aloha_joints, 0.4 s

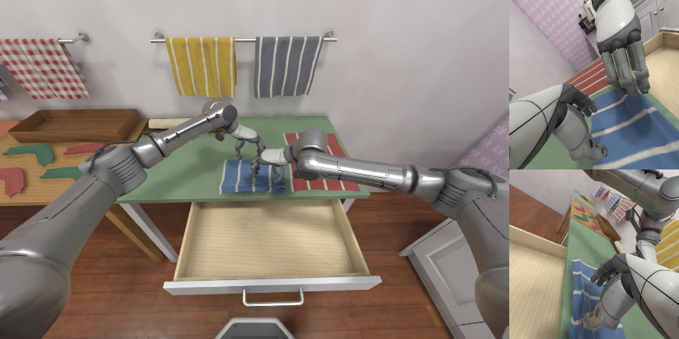R joints 55 48 -67 114 57 -45 14, 610 -40 896, 8 10 -99, 43 89 13, 62, tips 12 12 134, 25 90 136, 7 90 135, -12 91 131. L joints 65 28 -54 71 88 -63 -36, 734 20 890, 0 -2 -100, -15 99 -2, 65, tips 12 -11 134, 25 -91 136, 6 -91 135, -12 -92 131. Torso joints 727. Base. Head 0 46. Camera 138 -1 1427, 69 0 -72, 0 -100 0
[1.133, 0.495, -0.950, 1.248, 1.543, -1.097, -0.635, 0.62, 0.012, -0.011, 0.134, 0.025, -0.091, 0.136, 0.006, -0.091, 0.135, -0.012, -0.092, 0.131, 0.962, 0.841, -1.161, 1.992, 0.999, -0.781, 0.245, 0.60, 0.012, 0.012, 0.134, 0.025, 0.090, 0.136, 0.007, 0.090, 0.135, -0.012, 0.091, 0.131, 0.727, 0.000, 0.000, 0.000, 0.000, 0.799]

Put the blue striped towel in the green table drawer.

[1.192, 0.380, -0.935, 0.991, 1.627, -1.177, -0.902, 0.64, 0.012, -0.010, 0.134, 0.025, -0.091, 0.136, 0.006, -0.092, 0.135, -0.012, -0.093, 0.131, 1.128, 0.741, -1.245, 1.768, 1.401, -0.790, -0.195, 0.63, 0.012, 0.011, 0.134, 0.025, 0.091, 0.136, 0.007, 0.092, 0.135, -0.012, 0.091, 0.131, 0.727, 0.000, 0.000, 0.000, 0.000, 0.799]
